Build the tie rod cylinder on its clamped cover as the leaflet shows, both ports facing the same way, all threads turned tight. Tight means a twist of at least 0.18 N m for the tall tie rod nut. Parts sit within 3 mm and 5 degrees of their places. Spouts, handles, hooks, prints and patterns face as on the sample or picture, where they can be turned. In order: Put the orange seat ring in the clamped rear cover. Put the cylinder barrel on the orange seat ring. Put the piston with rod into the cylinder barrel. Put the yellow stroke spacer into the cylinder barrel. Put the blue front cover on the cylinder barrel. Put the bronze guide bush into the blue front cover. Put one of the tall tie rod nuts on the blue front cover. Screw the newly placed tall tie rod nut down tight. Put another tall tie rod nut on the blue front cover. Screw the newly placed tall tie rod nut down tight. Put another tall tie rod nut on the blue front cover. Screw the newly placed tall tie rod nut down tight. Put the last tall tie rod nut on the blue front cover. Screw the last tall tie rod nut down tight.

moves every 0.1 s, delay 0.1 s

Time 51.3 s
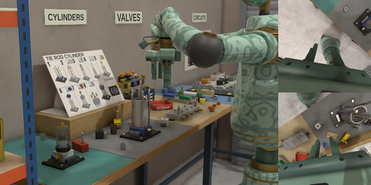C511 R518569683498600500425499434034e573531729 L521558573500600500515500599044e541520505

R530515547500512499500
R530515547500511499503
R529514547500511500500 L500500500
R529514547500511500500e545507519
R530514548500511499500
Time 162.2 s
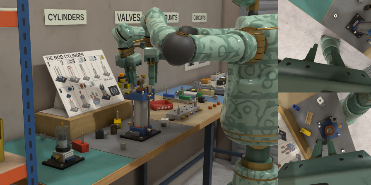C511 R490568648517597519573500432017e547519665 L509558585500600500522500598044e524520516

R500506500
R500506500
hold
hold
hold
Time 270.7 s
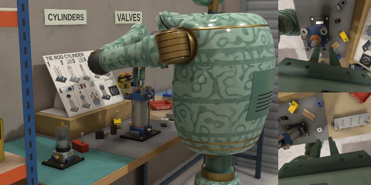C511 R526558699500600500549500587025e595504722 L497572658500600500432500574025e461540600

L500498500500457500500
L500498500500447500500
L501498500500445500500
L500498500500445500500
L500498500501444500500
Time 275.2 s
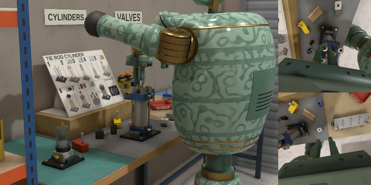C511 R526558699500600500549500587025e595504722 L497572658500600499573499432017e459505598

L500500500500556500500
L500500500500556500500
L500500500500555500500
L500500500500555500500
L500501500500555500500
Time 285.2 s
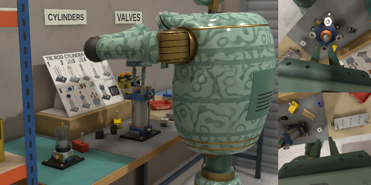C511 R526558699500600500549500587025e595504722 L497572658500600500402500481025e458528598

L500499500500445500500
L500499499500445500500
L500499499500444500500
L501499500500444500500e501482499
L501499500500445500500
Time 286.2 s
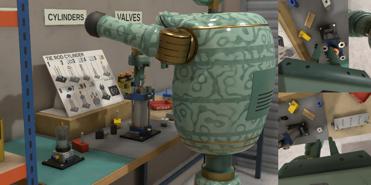C511 R526558699500600500549500587025e595504722 L497572658500600499559499420025e459505598

L500499500500445500500
L501499500500445499500
L501499500500445499500
L500500499500445500500
L500500500500445500500
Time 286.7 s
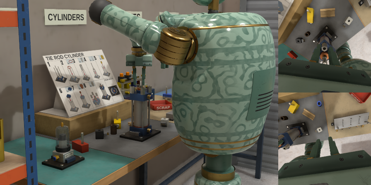C511 R526558699500600500549500587025e595504722 L497572658500600500600500507025e463494598

L501500500500444499500
L501500500500444499500
L500500500500445500500
L500500500500449500500e508490501
L501499499500467500500
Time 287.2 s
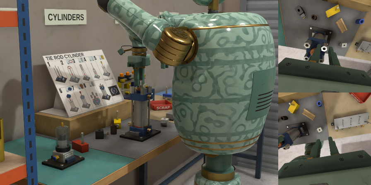C511 R526558699500600500549500587025e595504722 L497573659500600500548500588025e471484600

L500499499500487500500
hold
L501500500500501500482
hold
hold
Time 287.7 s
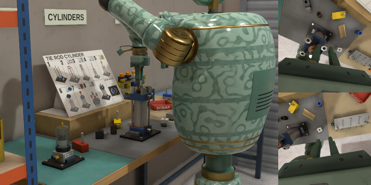C511 R526558699500600500549500587025e595504722 L497573658500600499530501596017e471483600

hold
L500499501501504499500
L500500501501522499500
L500500501500543500500
L500500501500554500500
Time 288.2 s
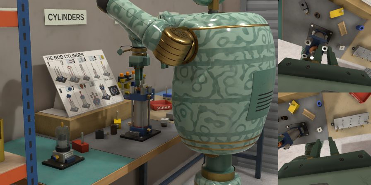C511 R526558699500600500549500587025e595504722 L497573658500600499549501587017e470484599

L500500501501557500500
L500500501501557500500
L500500501501556500500
L500500501500556500500
L500500501500557500500
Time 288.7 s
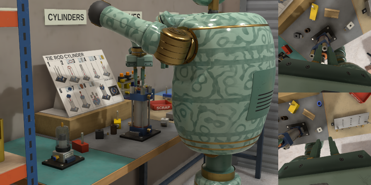C511 R526558699500600500549500587025e595504722 L497573658500600499600500506017e462496598

L500500500501557500500
L500500500501557500500
L500500500500557500500
L500500500500557500500
L500500500500556500500
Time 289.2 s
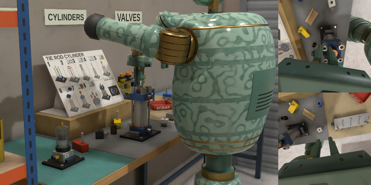C511 R526558699500600500549500587025e595504722 L497573658500600499556499417017e458507598

L500500500500556500500
L500501500500556500500
L500501500500556500500
L500501500500556500500
L500501499500556500500e501525502
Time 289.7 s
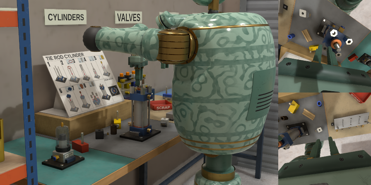C511 R526558699500600500549500587025e595504722 L497573658500600499459499409017e457518598

L500501499500556500500
L500501499500556499500
L500501499500556500500
L500501499500556500500
L500501499500557500500e506524502
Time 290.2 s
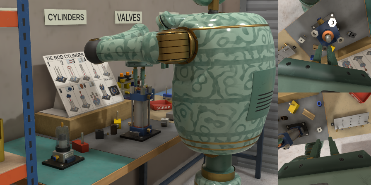C511 R527558699500600500549500587025e595504722 L497573659500600500401500487017e458529599

L500501499500553500500
L500501499500533500500
L500501499500513500500
hold
hold
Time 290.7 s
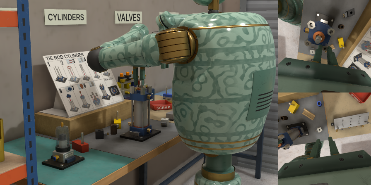C511 R527558699500600500549500587025e595504722 L497572659500600500411500546017e460537599

L500501499500499500510
L500501499500499500508
hold
hold
L501500499500496500500
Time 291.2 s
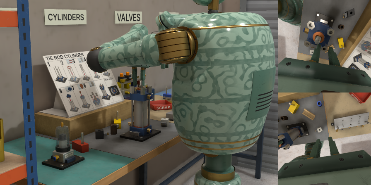C511 R526558699500600500549500587025e595504722 L497573658500600500411500546025e460537599

L500499499500479500500
L500498500500460500500
L500497500500449500500e495481499
L500497500500447500500
L501498500500448500500
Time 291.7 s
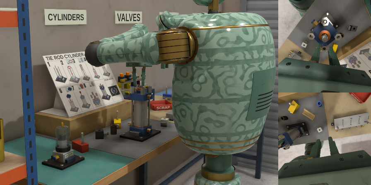C511 R526558699500600500549500587025e595504722 L497573658500600499401500489025e458532599

L500499500500448500500
L500499499500448500500
L500499500501448500500e498483497
L501499500501448500500
L501499500500448500500
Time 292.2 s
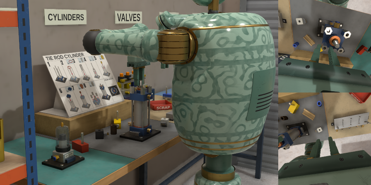C511 R526558699500600500549500587025e595504722 L497572659500600500451500413025e457521598

L500499499500448500500
L500499500500448500500
L500499500500448499500
L501499500500447499500
L501499499500448500500
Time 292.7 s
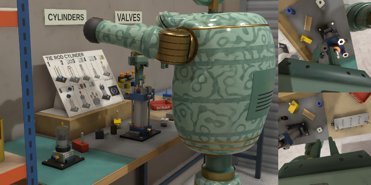C511 R526558699500600500549500587025e595504722 L497572658500600500542500409025e458511598

L501499499500448500500
L501500499500448500500
L500500500500448499500
L500500500500448499500
L500500500500448500500
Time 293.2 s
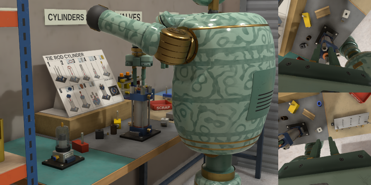C511 R526558699500600500549500587025e595504722 L497572658500600500598500482025e461500598

L501500500500447500500
L501500500500451499500
L500500499500469499500
L500500499500488500500
hold
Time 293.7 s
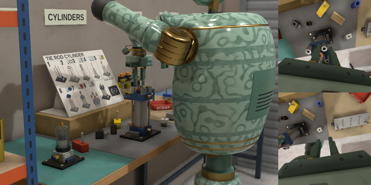C511 R526558699500600500549500587025e595504722 L497573658501600500584500554025e465491599

L501499500500500500482
L500499500500501500500
L501499500
hold
L501499500500503500500
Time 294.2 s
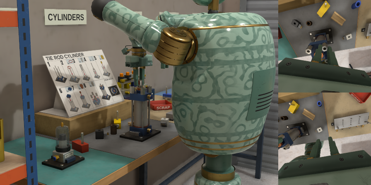C511 R526558699500600500549500587025e595504722 L497573658500600499584500554017e465491599

L501499500500521500500
L501499500500540500500
L501500500500550500500
L501500500500552500500
L500500500500553500500
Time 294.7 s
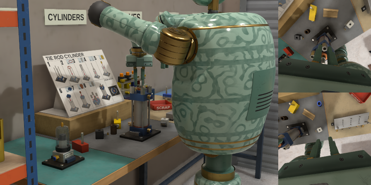C511 R526558699500600500549500587025e595504722 L497573658500600499600500501017e462496598

L500500500500552500500
L500500499500552500500
L500500499500552500500
L500500499500552500500
L500500500500552500500
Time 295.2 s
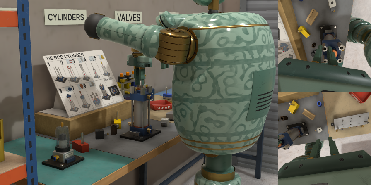C511 R527558699500600500549500587025e595504722 L497573658500600499559499419017e459507598

L500500500500552500500
L499500500500552500500
L499500500500552500500
L499500500500551500500
L499500500500552500500
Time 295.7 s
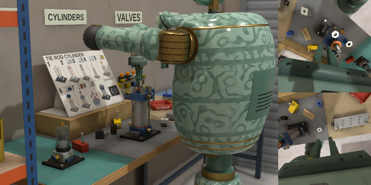C511 R527558699500600500549500587025e595504722 L497573658500600499468499405017e457517598

L499500500500552500500e500523500
L499500500500552500500
L499501500500552500500
L500501500500552500500
L500501500500548499500
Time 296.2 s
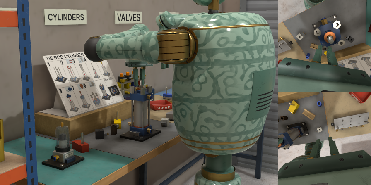C511 R527558699500600500549500587025e595504722 L497573658500600499405500470017e458527598

L500501500500531499500
L500501500500514500500
hold
hold
L500501499501502500510
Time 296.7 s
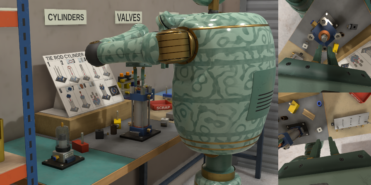C511 R527558699500600500549500587025e595504722 L497573658500600499400500505017e458532599

L500501499501502500508
hold
L501499500
hold
hold
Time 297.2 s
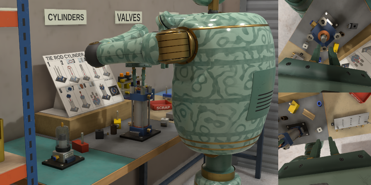C511 R526558699500600500549500587025e595504722 L497573658500600500400500506025e458533599

hold
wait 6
L501492499
L501484499
L500473499
L498467497500499500509e498475500
